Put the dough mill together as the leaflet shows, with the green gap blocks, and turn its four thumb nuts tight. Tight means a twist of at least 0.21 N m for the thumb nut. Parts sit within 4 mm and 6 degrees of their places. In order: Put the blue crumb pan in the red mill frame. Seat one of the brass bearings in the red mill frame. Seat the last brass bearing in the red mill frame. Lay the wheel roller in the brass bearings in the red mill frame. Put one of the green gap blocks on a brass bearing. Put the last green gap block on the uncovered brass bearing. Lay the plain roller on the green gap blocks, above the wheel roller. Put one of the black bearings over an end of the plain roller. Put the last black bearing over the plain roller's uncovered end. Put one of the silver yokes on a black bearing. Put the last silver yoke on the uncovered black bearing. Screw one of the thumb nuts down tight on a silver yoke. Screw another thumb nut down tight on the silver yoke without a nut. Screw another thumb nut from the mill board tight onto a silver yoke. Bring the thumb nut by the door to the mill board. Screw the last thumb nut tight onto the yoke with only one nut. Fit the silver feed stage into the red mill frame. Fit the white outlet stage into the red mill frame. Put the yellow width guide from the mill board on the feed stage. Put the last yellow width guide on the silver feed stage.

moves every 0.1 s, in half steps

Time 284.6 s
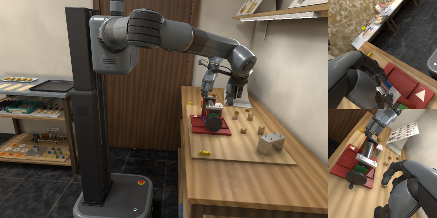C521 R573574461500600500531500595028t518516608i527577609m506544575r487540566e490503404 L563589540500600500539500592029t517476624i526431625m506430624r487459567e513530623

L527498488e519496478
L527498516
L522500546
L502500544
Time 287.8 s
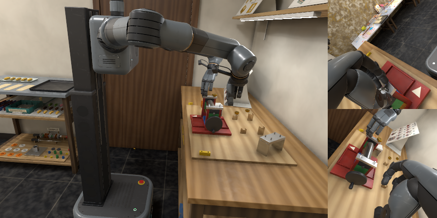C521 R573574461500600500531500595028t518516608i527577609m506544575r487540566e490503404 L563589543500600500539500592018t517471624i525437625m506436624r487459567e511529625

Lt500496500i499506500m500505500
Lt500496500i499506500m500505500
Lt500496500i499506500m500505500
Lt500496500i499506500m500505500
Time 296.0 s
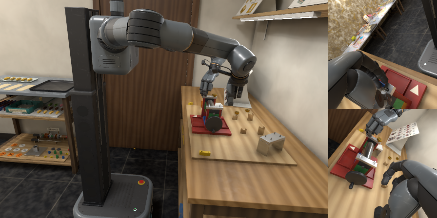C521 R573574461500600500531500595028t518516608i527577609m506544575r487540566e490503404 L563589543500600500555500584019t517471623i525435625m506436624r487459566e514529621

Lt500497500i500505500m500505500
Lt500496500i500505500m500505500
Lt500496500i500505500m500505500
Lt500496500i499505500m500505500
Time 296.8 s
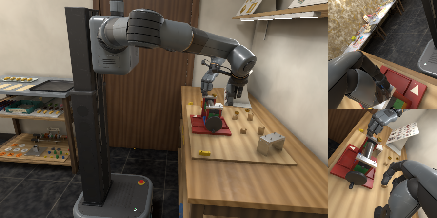C521 R573574461500600500531500595028t518516608i527577609m506544575r487540566e490503404 L563589543500600500555500584000t517463624i524447625m506447625r487459566e514529621

L500500500500520500500t500499500i500503499m500501499
L500500500500540500500t501489496i499508497m500507497r500500499
L500500498500550500500t503478490i499514495m500513494r500500497
L498500498500548500500t504470485i499517492m500516491e527494463
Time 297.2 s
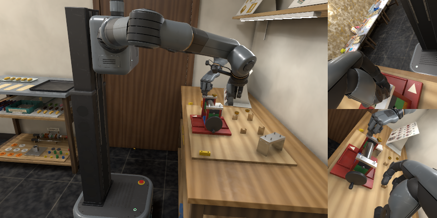C521 R573574461500600500531500595028t518516608i527577609m506544575r487540566e490503404 L563590544500600500573500568000t517460623i524451624m506449624r487459565e518530616

L498498498500530500500r500500497
L495498497500512500500i499513494m500508495r500500497
Li499513494
Lr500500497
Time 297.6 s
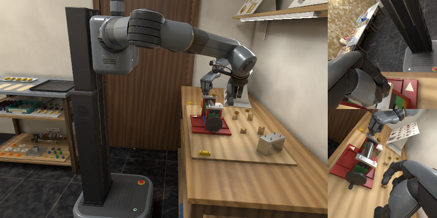C521 R573574461500600500531500595028t518516608i527577609m506544575r487540566e490503404 L564590544500600500582500557000t516458622i524452624m506458619r487459561e520529613

L495498495500502500500i499515493m500505497
L495498495500516500500t504473487r500499497
L493498494500530500500
L494500492500536500500m500505497r500499498
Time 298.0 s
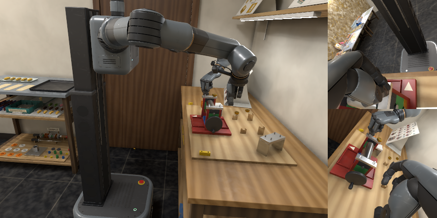C521 R573574461500600500531500595028t518516608i527577609m506544575r487540566e490503404 L564590544500600500588500548000t517457622i524452624m506458619r487459558e522529611

L494500492500534500500r500499498
L491498494500522502500
L491500494500510502500t504473486i499517492m500505497r500499499
hold
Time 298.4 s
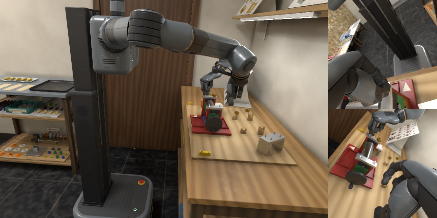C521 R573574461500600500531500595028t518516608i527577609m506544575r487540566e490503404 L564589544500600500595500533000t517458622i524451625m506459619r486457556e523529607

hold
L493498494t504473486i499517492
Lt503483492i499508496m500497500r500501502
Lt501502499i501491501m500485504r500503506
L491498494500494500500t500517501i502483500m500474505r500501507
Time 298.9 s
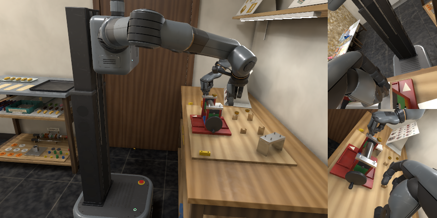C521 R573574461500600500531500595028t518516608i527577609m506544575r487540566e490503404 L564589544500600500595500532000t517458622i524449625m506457619r487459558e524529607

L491500494500462500500t499518502i501484501m500477506r500500507
L494502499502430500500t499518502i501485500m500479505r500500506e470502553
L501500504500414500500t500507500i501493499m500491501
L501500504498416500500t500502500i500497499m500496500
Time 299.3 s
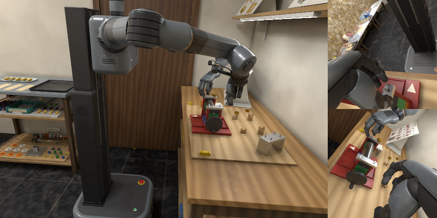C521 R573574461500600500531500595028t518516608i527577609m506544575r487540566e490503404 L563589543500600501573499568029t517477624i526431625m506431625r487459567e518529615

L500500502498444502500t500499500
hold
hold
hold
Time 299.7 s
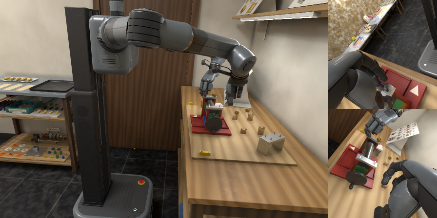C521 R573574461500600500531500595028t518516608i527577609m506544575r487540566e490503404 L563589543500600500555500584030t517476624i526430624m506430624r487459567e514530621

hold
hold
Lt500495500i500504500m500505500
hold
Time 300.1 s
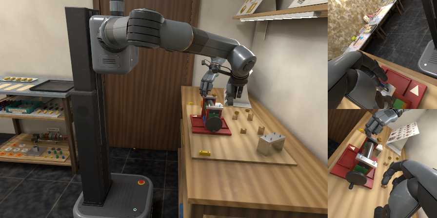C521 R573574461500600500531500595028t518516608i527577609m506544575r487540566e490503404 L563589543500600500555501584028t517475624i526431624m506431624r487459567e514530621

Lt500495500i500504500m500505500
Lt500495500i500504500m500505500
Lt500496500i500504500m500505500
Lt500496500i500504500m500505500
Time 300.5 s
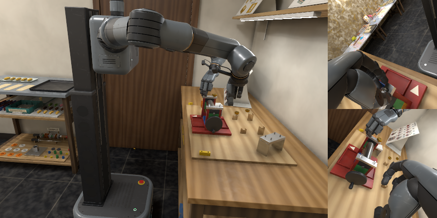C521 R573574461500600500531500595028t518516608i527577609m506544575r487540566e490503404 L563589543500600500555501584015t517469624i525436624m506438625r487459567e514530621

Lt500495500i500504500m500505500
Li500504500m500505500
Lt500495500i500504500m500505500
Lt500495500i500504500m500505500
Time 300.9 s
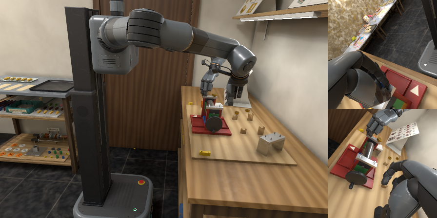C521 R573574461500600500531500595028t518516608i527577609m506544575r487540566e490503404 L563589543500600500555501584005t517464624i525441624m506444625r487459567e514530621

Lt500495500i500504500m500505500
Lt499500500i500504500
Lt500501499i500505500m500500499
Lt500497499i500501500m500502499
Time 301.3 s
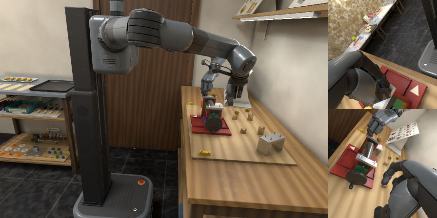C521 R573574461500600500531500595028t518516608i527577609m506544575r487540566e490503404 L563589543500600500555501584000t517463624i524445625m506447625r487459567e514530621

Lt501485495i500505498m500507497r500500498
Lt503474490i499509495m500512494r500500497
hold
Lt503475489i499509496m500509495r500500497
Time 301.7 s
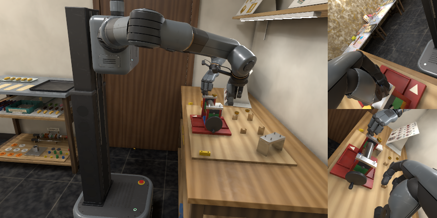C521 R573574461500600500531500595028t518516608i527577609m506544575r487540566e490503404 L563590544500600500554500584000t517456622i524450622m506456620r487459565e514530621

L495498493500512500500t504475488i499508497m500505497r500500497
L495498493500532500500t504473486i499510496m500506496r500500497
R499500496 L494498490500548500500i499510495m500506496r500500497e529496463
L494498490500552500500t504472485i499512494m500507496r500500497e530494460
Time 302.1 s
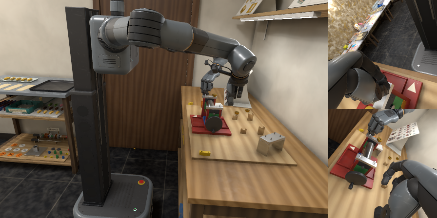C521 R573574461500600500531500595028t518516608i527577609m506544575r487540566e490503404 L564590545500600500570500572000t517456622i524449623m506457620r487459561e517529617

L494498490500542500500
Lr500499497
L492498492
hold
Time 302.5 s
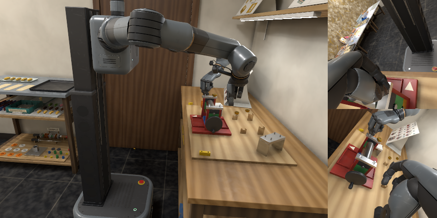C521 R573574461500600500531500595028t518516608i527577609m506544575r487540566e490503404 L564589544500600500581500558000t517456622i524450623m506458620r487459558e520529613

Li499511495r500499499
L492500492500510502500
L492500492500526502500
L492500492500536500500
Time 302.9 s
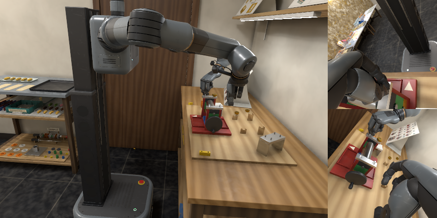C521 R573574461500600500531500595028t518516608i527577609m506544575r487540566e490503404 L564589544500600500586500551000t517456622i524448623m506458620r486458557e521529611

L490500492500538500500
L490500492500530500500
R496498499 L490500492500516502500
hold
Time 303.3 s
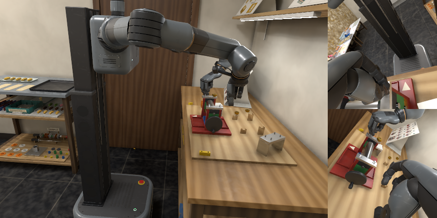C521 R574574461500600500531500595028t518516608i527577609m506544575r487540566e490503404 L564589544500600500594500534000t517456622i524449623m506459620r486458557e523529607

hold
L489500493500502500500i499513494
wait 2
L489498493t504476488i499510495m500502498r500500501
Lt501493496i500499499m500490503r500501504
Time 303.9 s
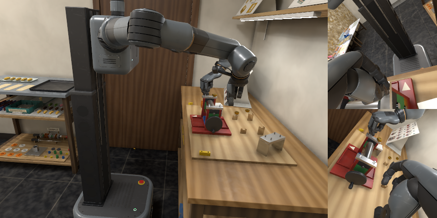C521 R574574461500600500531500595028t518516608i527577609m506544575r487540566e490503404 L564589544500600500594500533000t517456622i524448624m506459620r486458557e523529607

Lt500513500i501490501m500482504r500500507
L489498493500496502500t499520501i502484502m500477505r500502509
L491500496500470502500t498522501i501484501m500478505
L498502502500442500500t499514501i501490500m500482503e475500546
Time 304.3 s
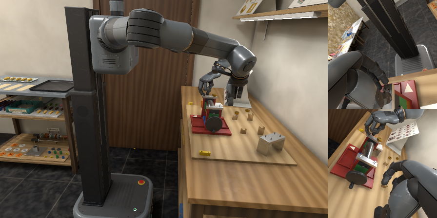C521 R573574461500600500531500595028t518516608i527577609m506544575r487540566e490503404 L563589543500600500591500541020t517473623i525434625m506438624r487460566e522530609

L501502504500428500500t500504500m500492501
L502500502500424500500i500499500
L500500500498424500500t500498500m500501500
L500498498498430500500m500501500
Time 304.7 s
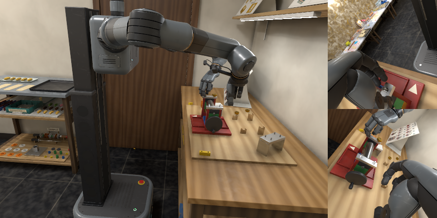C521 R573574461500600500531500595028t518516608i527577609m506544575r487540566e490503404 L563590543500600500557500583030t517477623i526430624m506430625r487460567e515529621

L499496485498456500500e482492525
L504496472498484500500
L515498471
L523500481
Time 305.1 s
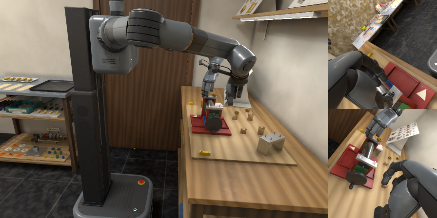C521 R573574461500600500531500595028t518516608i527577609m506544575r487540566e490503404 L564589539500600500539500592029t517476623i526430624m506431625r487460567e514529622

L527500516500500500500
L524498548
L502498546
L480500526
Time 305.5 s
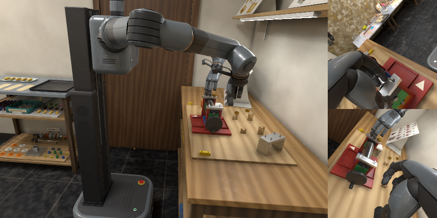C521 R573574461500600500531500595028t518516608i527577609m506544575r487540566e490503404 L568589545500600500539500592029t517476623i526430624m506431625r487460567e513529623

L469500511
L468500513i500503500
L470500516i500502500
L469502509
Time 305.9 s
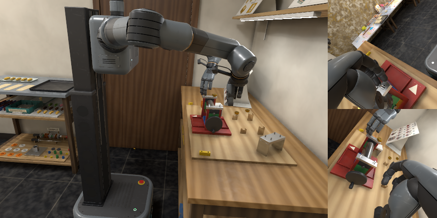C521 R573574461500600500531500595028t518516608i527577609m506544575r487540566e490503404 L562589547500600500539500592030t517476623i526430625m506428625r487460567e509528628

L469502483
L476500454e510500490
L497500458
L521500478
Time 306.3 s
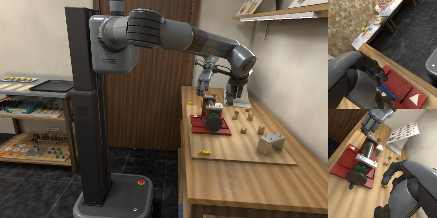C521 R573574461500600500531500595028t518516608i527577609m506544575r487540566e490503404 L558589542500600500539500592029t517476623i526431625m506430625r487460567e510528627

L531500491
L531500491
L528500486
L526498485
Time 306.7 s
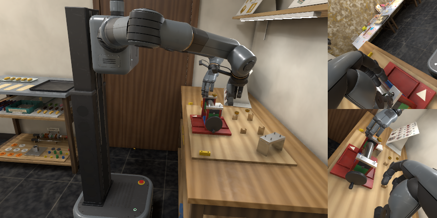C521 R573574461500600500531500595028t518516608i527577609m506544575r487540566e490503404 L564589539500600500539500592029t517476623i526431625m506430625r487460567e514529622

L528498514
R500500500 L524500547
L502500546
L482500527
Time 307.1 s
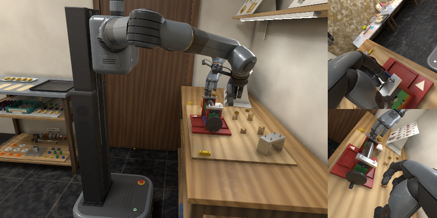C521 R573574461500600500531500595028t518516608i527577609m506544575r487540566e490503404 L568589545500600500539500592029t517476623i526430625m506430625r487460567e513529623

L470500514
L468500513
L468500513i500503500
L469500509i500501500e483488521
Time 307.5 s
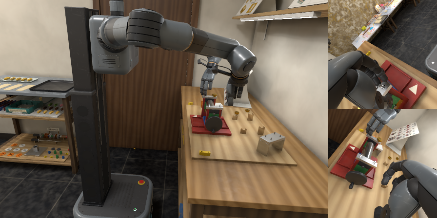C521 R573574461500600500531500595028t518516608i527577609m506544575r487540566e490503404 L562589547500600500539500592030t517476623i526431625m506428625r487460567e509528627

L469502483
L475500455
L495500458i500499500
L521498478
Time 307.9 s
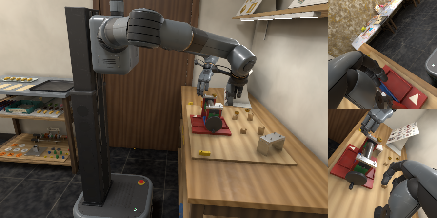C521 R573574461500600500531500595028t518516608i527577609m506544575r487540566e490503404 L558589542500600500539500592029t517476623i526431625m506430625r487460567e509528627

L531500489
L531500489
L528500486
L527498488
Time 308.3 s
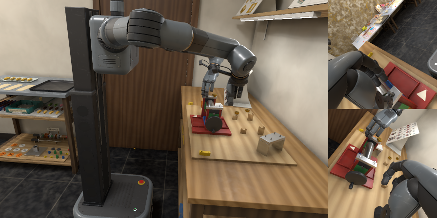C521 R573574461500600500531500595028t518516608i527577609m506544575r487540566e490503404 L564589539500600500539500592029t517476623i526430625m506430625r487460567e514530622

L527498516
L524500547
L502500546
L480500526
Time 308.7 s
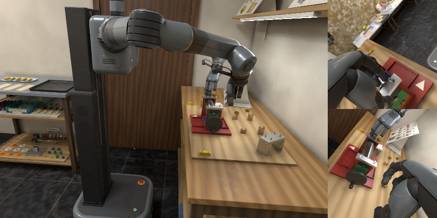C521 R573574461500600500531500595028t518516608i527577609m506544575r487540566e490503404 L568589545500600500539500592029t517476623i526430625m506430625r487460567e513529623

L468500513e482486525
L468500513i500504499e482484525
L470500514e481492522
L469502509i500501500
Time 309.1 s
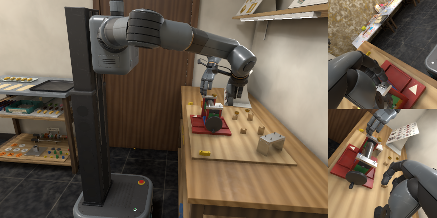C521 R573574461500600500531500595028t518516608i527577609m506544575r487540566e490503404 L562589547500600500539500592030t517476623i526431624m506428625r487460567e509527628

L469500483
L476498454
L498500456
L521500480
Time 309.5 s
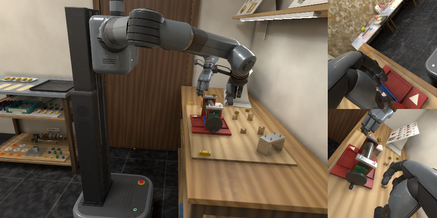C521 R573574461500600500531500595028t518516608i527577609m506544575r487540566e490503404 L558589542500600500539500592029t517476623i526431625m506430625r487460567e510528627

L530502505
L527502518
L515502516
hold
